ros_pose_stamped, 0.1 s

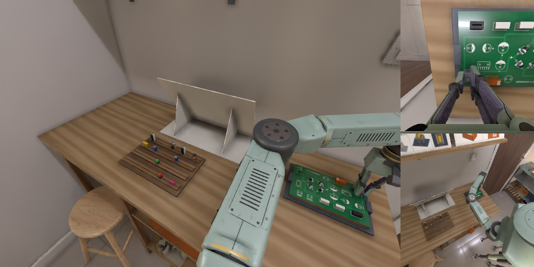R 580 -520 47, 0 0 -100, 49 87 0, 11. Base. Camera 242 1 539, 78 1 -62, 1 -100 0
pose: {position: {x: 0.5797, y: -0.5205, z: 0.0472}, orientation: {x: 0.254, y: 0.967, z: -0.001, w: 0.000}}
gripper: {position: 0.0110}
base: {forward: 0.0000, left: 0.0000, turn_left: 0.000}

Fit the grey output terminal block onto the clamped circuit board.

pose: {position: {x: 0.5797, y: -0.5205, z: 0.0442}, orientation: {x: 0.254, y: 0.967, z: -0.001, w: 0.000}}
gripper: {position: 0.0002}
base: {forward: -0.0001, left: -0.0002, turn_left: 0.000}
